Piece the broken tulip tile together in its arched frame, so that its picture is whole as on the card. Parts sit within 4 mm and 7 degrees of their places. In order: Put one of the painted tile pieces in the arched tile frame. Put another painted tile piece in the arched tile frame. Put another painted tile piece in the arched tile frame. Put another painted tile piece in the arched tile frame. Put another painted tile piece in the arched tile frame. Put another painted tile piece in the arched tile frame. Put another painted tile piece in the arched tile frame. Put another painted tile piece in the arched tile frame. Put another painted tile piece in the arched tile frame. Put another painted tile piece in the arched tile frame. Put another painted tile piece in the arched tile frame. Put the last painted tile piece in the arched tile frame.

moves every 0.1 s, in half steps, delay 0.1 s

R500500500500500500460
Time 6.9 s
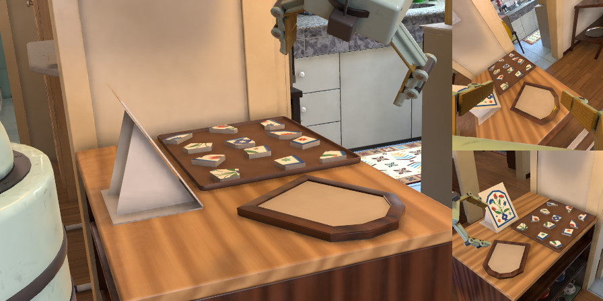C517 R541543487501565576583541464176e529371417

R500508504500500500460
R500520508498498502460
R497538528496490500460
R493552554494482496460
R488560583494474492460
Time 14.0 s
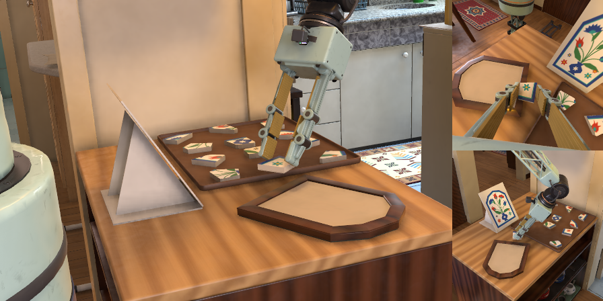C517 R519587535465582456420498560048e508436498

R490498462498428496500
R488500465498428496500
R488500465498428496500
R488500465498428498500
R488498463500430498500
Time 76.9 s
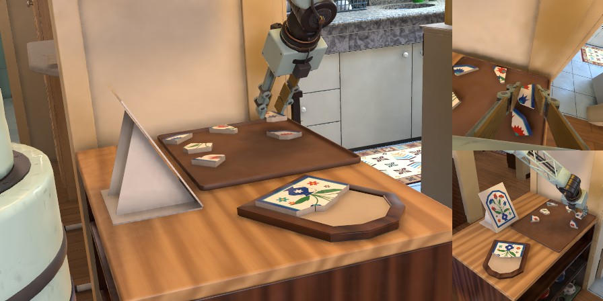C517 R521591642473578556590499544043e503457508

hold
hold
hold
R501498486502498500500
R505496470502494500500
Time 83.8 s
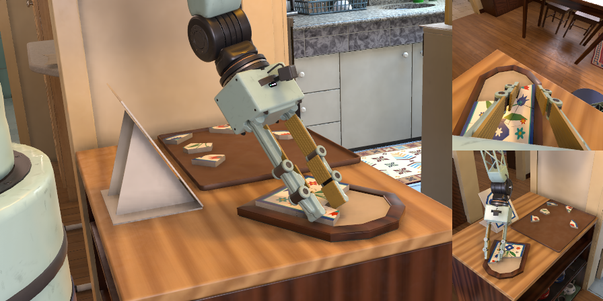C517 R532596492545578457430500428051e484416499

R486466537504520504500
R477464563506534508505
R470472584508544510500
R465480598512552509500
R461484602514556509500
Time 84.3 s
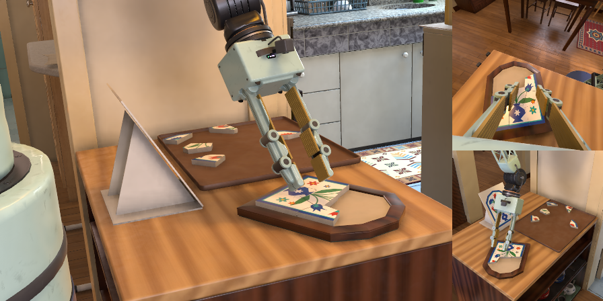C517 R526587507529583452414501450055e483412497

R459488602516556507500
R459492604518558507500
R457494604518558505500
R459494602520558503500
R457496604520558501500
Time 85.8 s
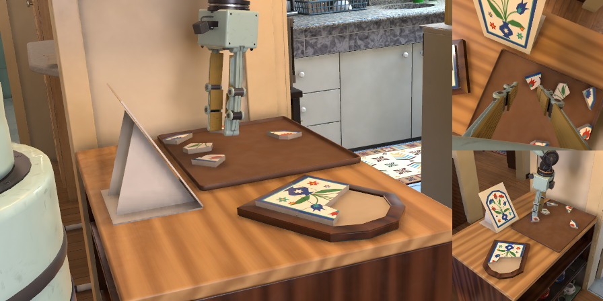C517 R489585590489599492455502589056e474427508

R454516592511550485500
R456522586509546486500
R462526574507540488500
R473528555508528490500
R485526531506516494500
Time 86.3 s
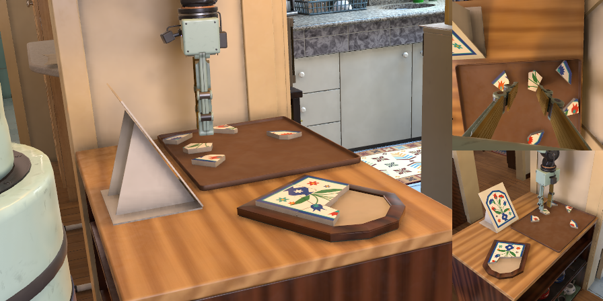C517 R479590609498600498491502600056e463437515

R493520514
R498514506
R498506502504500500500
hold
hold
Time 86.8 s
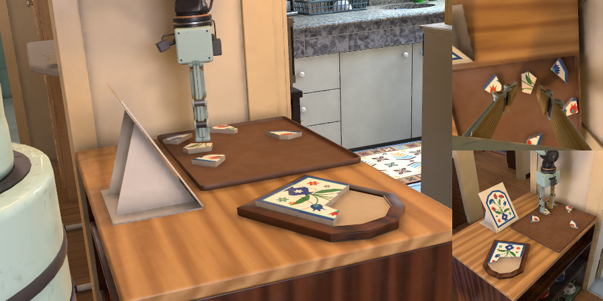C517 R478594612500600500495500600056e461442517

hold
R500508500
R500516500
R500522500500502500500
R500520500
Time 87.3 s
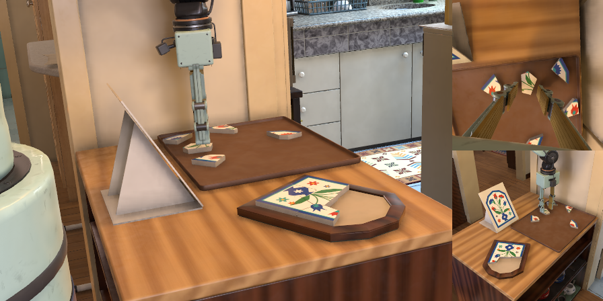C517 R478596612500600500495500600056e461442517

R500516500
R500512500
hold
R500502500
R500502500502500500469
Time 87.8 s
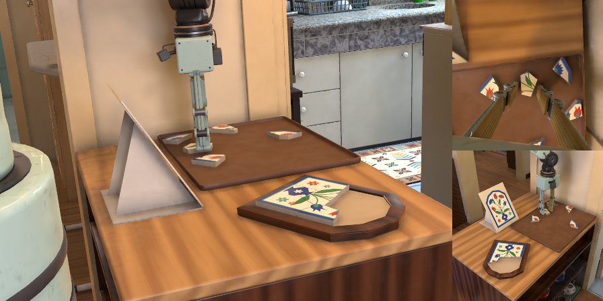C517 R478599612500600500496500600056e461445518

hold
R500500500500500500500
hold
hold
hold
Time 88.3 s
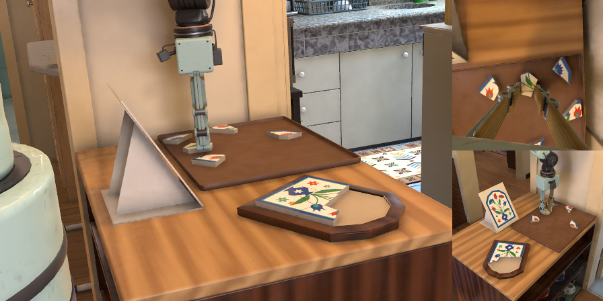C517 R478599612500600501496499600041e461445518

R500498500
R500484500
R504470496500498500500
R517462473500492500500
R530466451500486500500
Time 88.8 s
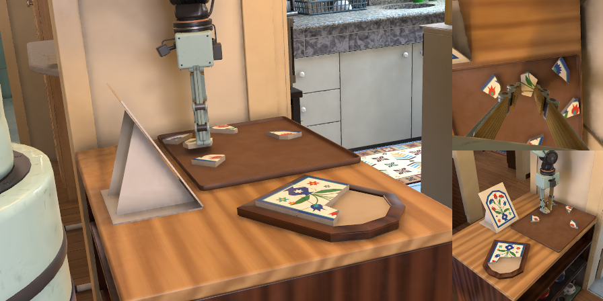C517 R479595611501600501495499600040e461442517

R530476451498486502500
R520488465496490502500
R511498483
hold
R500500500
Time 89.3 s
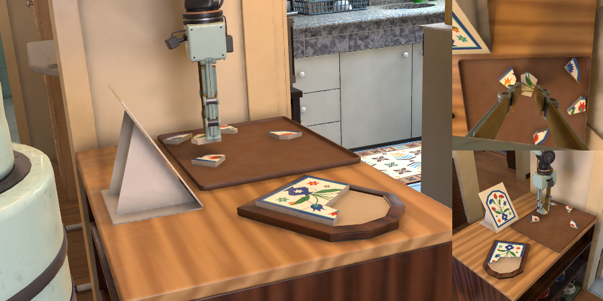C517 R484591602500600501486499599040e465431512

hold
hold
hold
R506498490500496500500
R513496475500490498500
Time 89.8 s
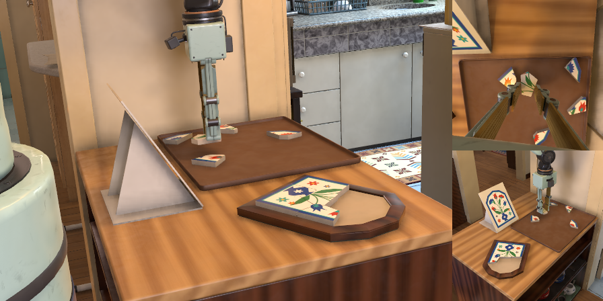C517 R484591602500600500485500599040e465432512

R526494455500484500500
R539492436500480500500
R552490415500476502500
R559488401498472500500
R561492397496470500500
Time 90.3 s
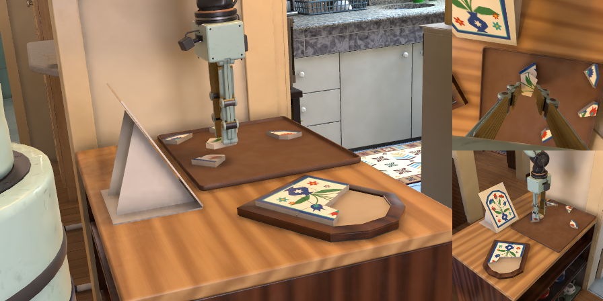C517 R494589585500600503467498594040e471421506

R561494397494470500500
R563496397494470500500
R563496397496470500500
R563496397496468500500
R561498397496468498500
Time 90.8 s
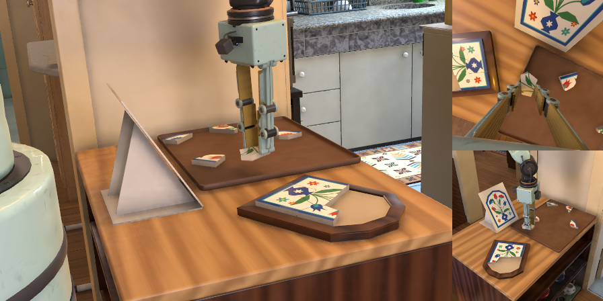C517 R513588554500600503439497579040e487405491

R561498397494470498500
R561500399494470498500
R563502399496470500500
R563502399496470500500
R563502397496470500500
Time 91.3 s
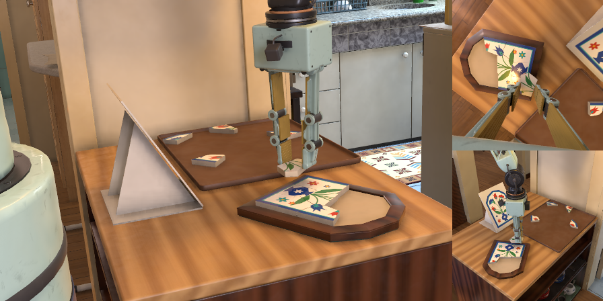C517 R528588530500600503420498560040e499400481

R559504399496470498500
R554508409496474498500
R545508428496478498500
R530512453496486498500
R515512475496494498500
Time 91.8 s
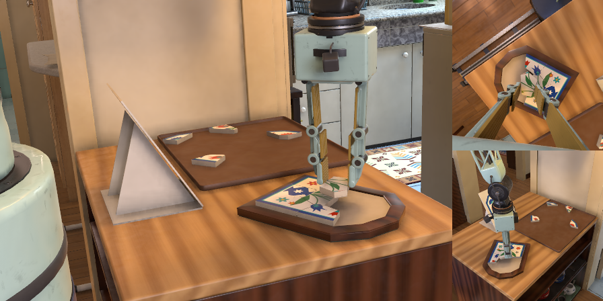C517 R542590506499600502408499539040e514396469

R506510492498498498500
R502506500
hold
hold
R500500500
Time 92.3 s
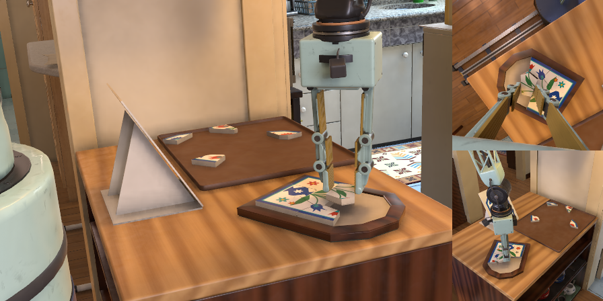C517 R543592504500600501407500538040e516398469

hold
hold
R502508498500500506500
R504514498503502512500
R506518498505502514500
R502514500505500512500
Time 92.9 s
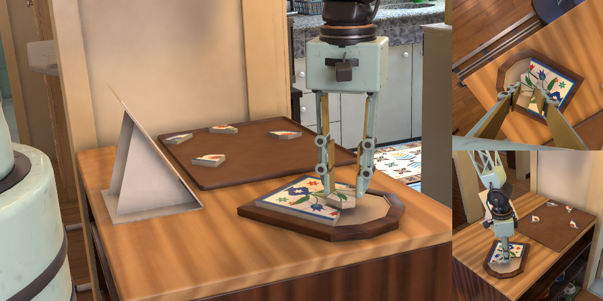C517 R544594504495600501408495538040e518399468

R502510502504500508500
R500508500
R498506498
R496504500
R496502500
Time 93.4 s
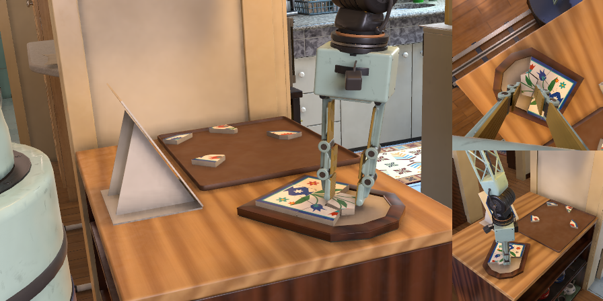C517 R544596504490599504408490538040e523403467

R496502500
hold
hold
hold
R500500500500500500515
R500500500500500500508
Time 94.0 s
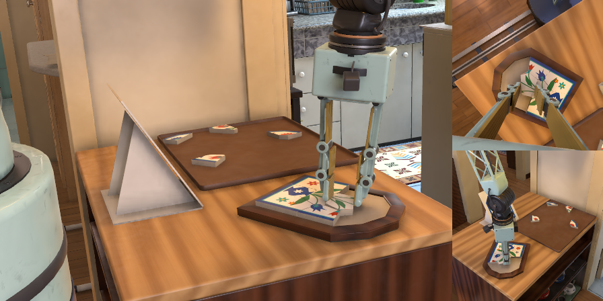C517 R543596504490599503408490538040e523403468

hold
hold
hold
hold
R500494500
R500484500
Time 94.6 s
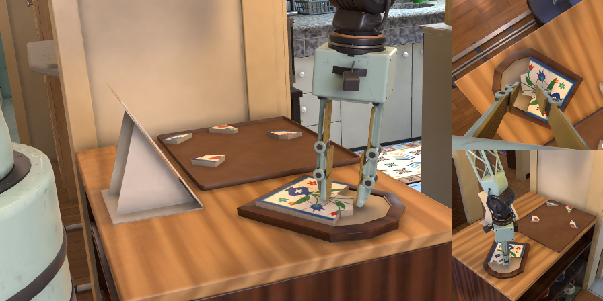C517 R543596504490599503408490538049e523403468

R490470510500506500500
R473460531500518504500
R455460556500530508500
R442470575498540510500
R432478585497546514515
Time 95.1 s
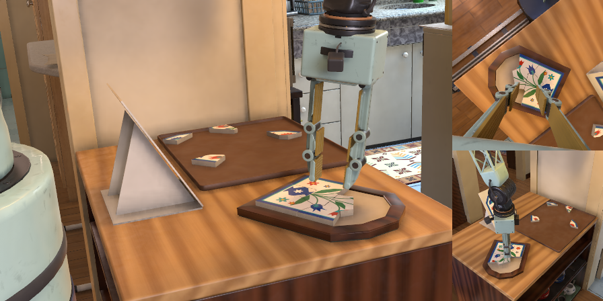C517 R538588510489599505414488550049e517397468

R430484589497548518500
R432488591499548520500
R432490593499546520500
R430492591497546522500
R432496591497548524500
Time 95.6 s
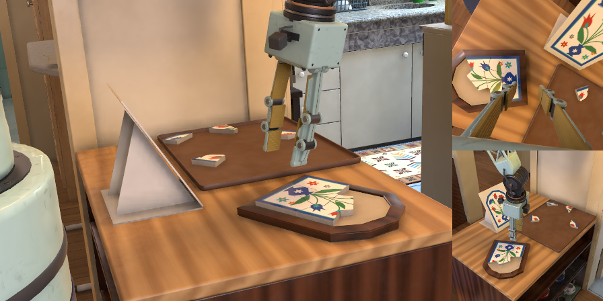C517 R518584536477597508450481584064e504401480

R432500593497548524500
R434500593495548526500
R434504593495548526500
R436506593495546528500
R436510593493546528500
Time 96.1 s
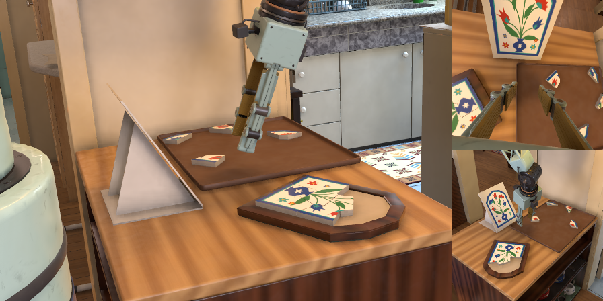C517 R501583559465593512491483598064e499409488

R438516593491546530500
R442520585491540528500
R452526574493534524500
R467528554497526520500
R483528529501516512500
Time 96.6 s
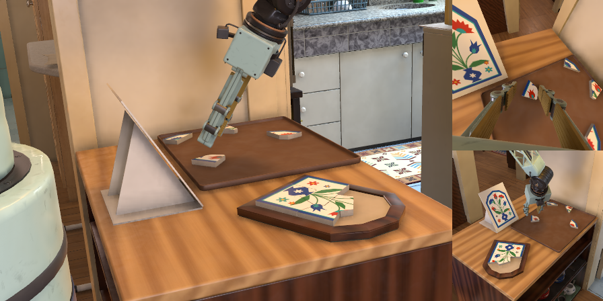C517 R485588582450585517530498595064e496424499

R494520510
R498510502504504504500
R500506500
R502504500
hold
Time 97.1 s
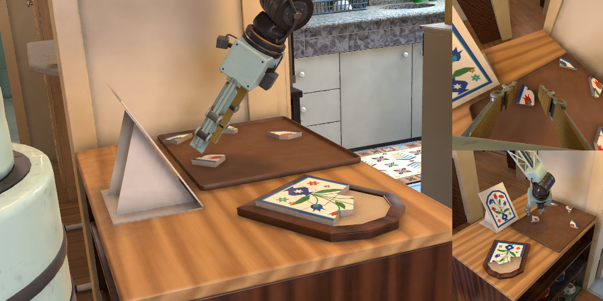C517 R483592585447582521537501593064e497430501

hold
hold
R500510500
R500518500502498500500
R500524500
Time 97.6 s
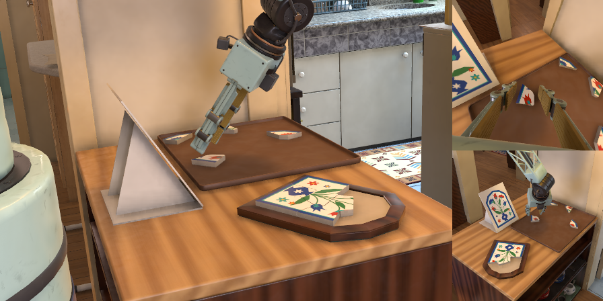C517 R483593585447582521537500593064e497431501

R500522500
R500516500
R500512500
hold
R500504500500500500469
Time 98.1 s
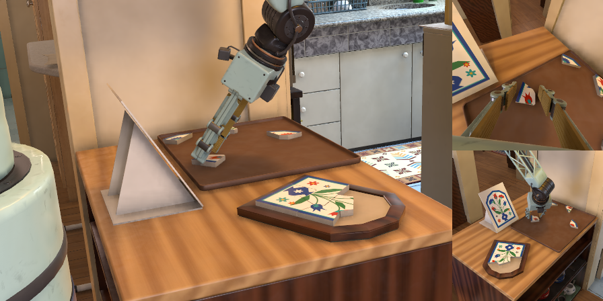C517 R483598585446582521536500593064e498435503

hold
hold
hold
hold
hold
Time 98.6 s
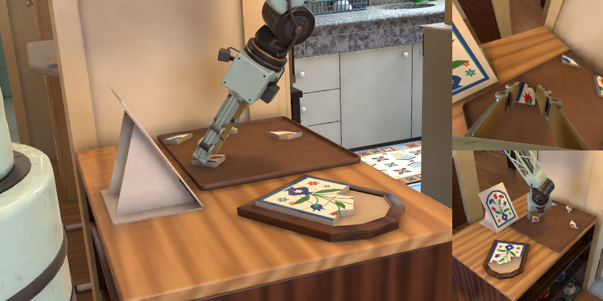C517 R483598585446582521536500593048e498435503

R500496500
R500484500
R502472498500498498500
R515466485500482498500
R527468473500466500500
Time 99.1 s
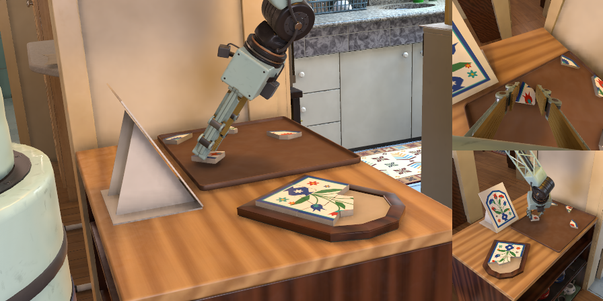C517 R483594585447582521535499594048e498431501

R529478473498466502500
R519490479496476502500
R510498490498486502500
hold
R500500500500500500500
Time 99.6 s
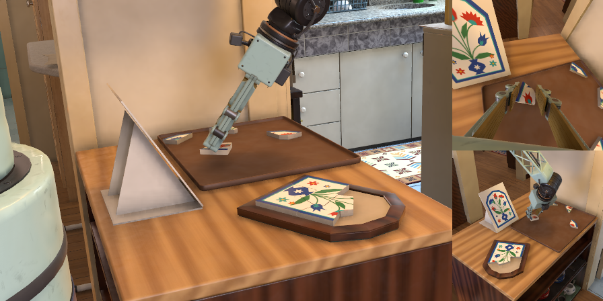C517 R488590580443582508514499599048e501434501

hold
R502500498
R506500492498494500500
R511496485498486500500
R523494475498472500500
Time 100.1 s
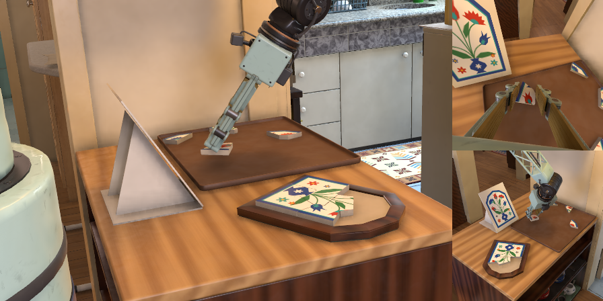C517 R489590579443582507512499599048e501434501

R534492464498458500500
R544494454498444500500
R549492446498434500500
R553494441498432500500
R553496441496432498500
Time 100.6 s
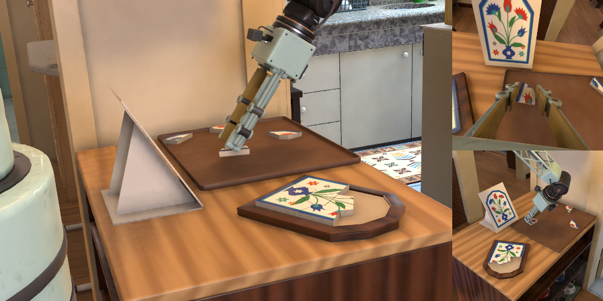C517 R498588569445582485471499596048e504442502

R553496441496430498500
R551496443496428496500
R551496441496430496500
R553496443496430496500
R553498443496430496500
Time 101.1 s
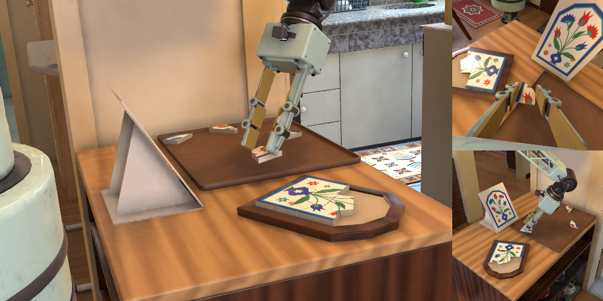C517 R514587552467582454417498556047e501446505

R553498443496428496500
R553498441498428494500
R553498443500428494500
R553496443500430494500
R551498443500430496500
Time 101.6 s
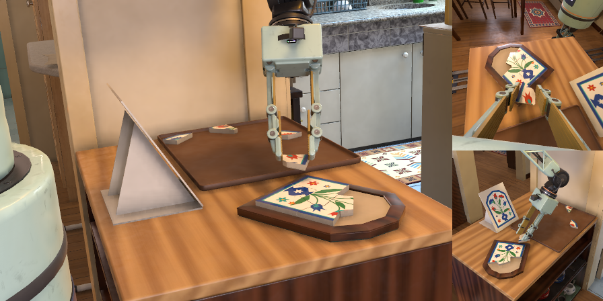C517 R528587537498582443400498502047e495438505

R551498443500430496500
R553498443500430496500
R553500443500430496500
R549502444500434498500
R542504450500442498500
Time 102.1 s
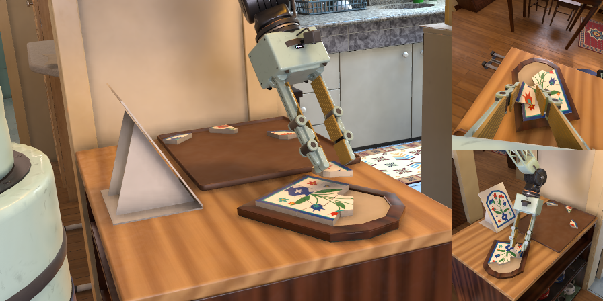C517 R544588520536582456423500437047e489417498

R534504460500452498500
R521508475498470500500
R509510488498484500500
R504510496
R500506498
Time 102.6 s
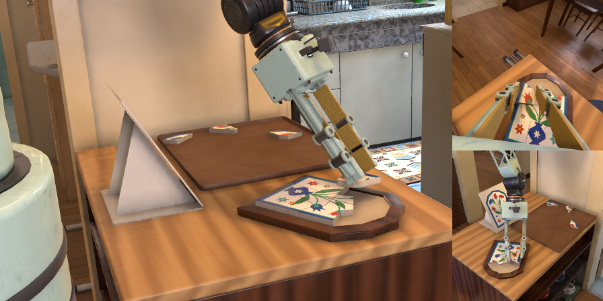C517 R550589513548582469446500416047e490412495

R500502500
hold
R500500500
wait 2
R502508502496498502500
R502514506492498506500
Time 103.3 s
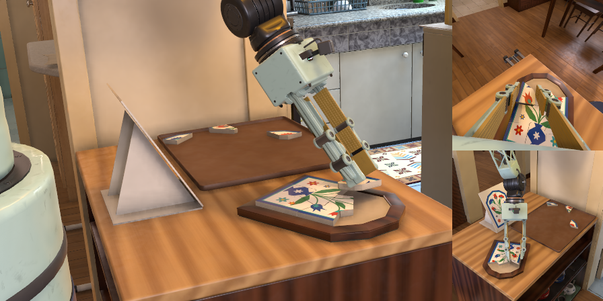C517 R550591513548582468447499415047e491414495

R504516506490500506500
R502512504492500506500
R500510502
R498504498
hold
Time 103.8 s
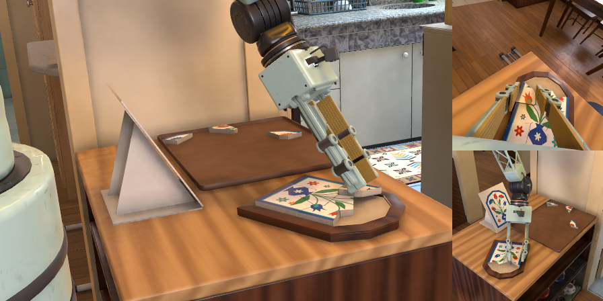C517 R551594514545582464447492416047e492418497

R498500498
R498504498
R498506500
R498506502
R500504502
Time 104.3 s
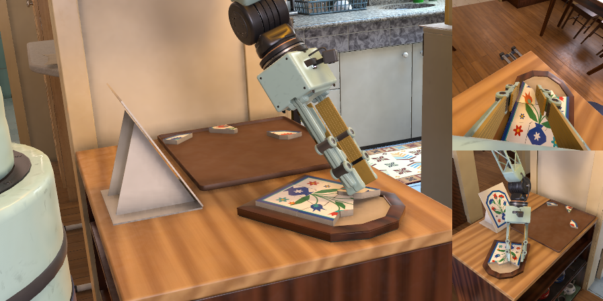C517 R550595514545582464447492416047e492419498

hold
R500500500
hold
hold
R500500500498500500514
R500500500498500500508
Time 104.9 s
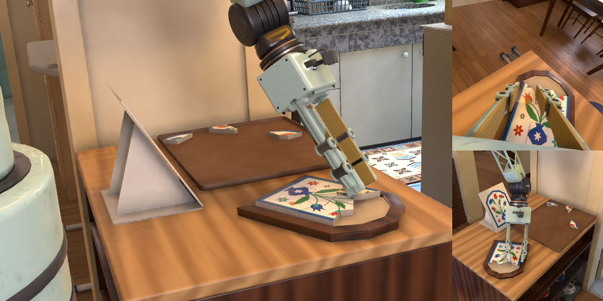C517 R550595514545582464447492416047e492419498

R500500500500500500500
hold
R500494500
R498482502
R491472518502500500500
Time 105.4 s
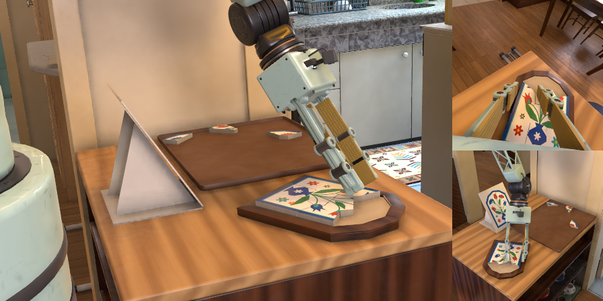C517 R550594514545582464447492416056e492419498

R476470549506498500500
R462474578510496502500
R453480598512496501505
R451484608516498503500
R449488615518500507500
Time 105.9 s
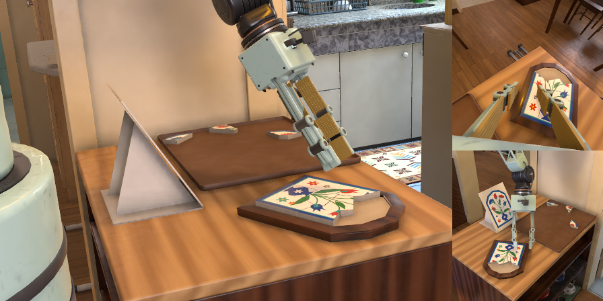C517 R541587532545585472449498414056e484414498

R449488613521502511500
R449492615523506513497
R449492615525508515500
R449492615527508519500
R451494614527510521500
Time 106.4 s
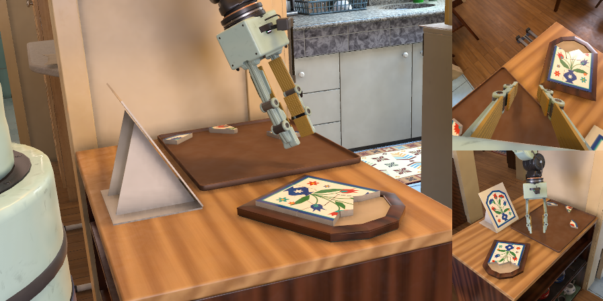C517 R527584562535592485444508418058e476416502

R453496614529512525500
R453498614531512527500
R455496614533514528500
R455498614536516530500
R457500612536516532500
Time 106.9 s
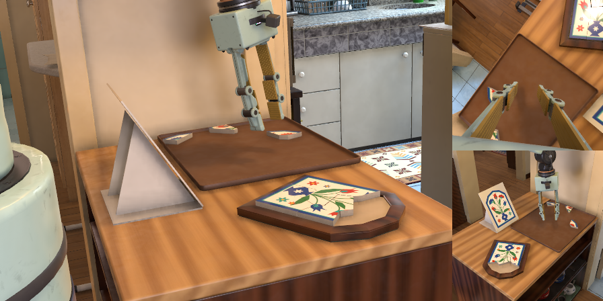C517 R514583593515599504432513428058e476421505

R457502610536518532500
R457504610538520532500
R457506608538520532500
R459506606538522532500
R459510604536524532500
